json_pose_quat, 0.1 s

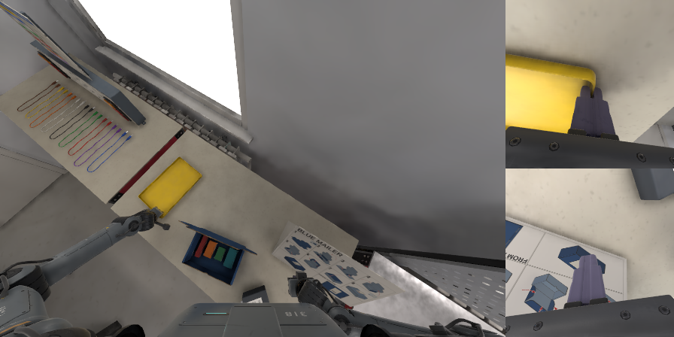R 39 -177 156, 0 0 -100, 0 100 0, 0. L 313 524 22, 23 29 -93, -78 62 0, 3. Base. Head 0 69. Camera 216 0 967, 36 0 -93, 0 -100 0
{"right": {"position": [0.039, -0.177, 0.156], "rotation": [0.001, -0.001, -1.000, 0.001], "gripper": 0.000}, "left": {"position": [0.313, 0.524, 0.022], "rotation": [0.170, -0.428, 0.884, 0.084], "gripper": 0.003}, "base": [0.000, 0.000, 0.000], "head": [0.000, 1.200]}

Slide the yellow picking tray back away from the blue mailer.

{"right": {"position": [0.039, -0.178, 0.156]}, "left": {"position": [0.341, 0.518, 0.022], "gripper": 0.000}}
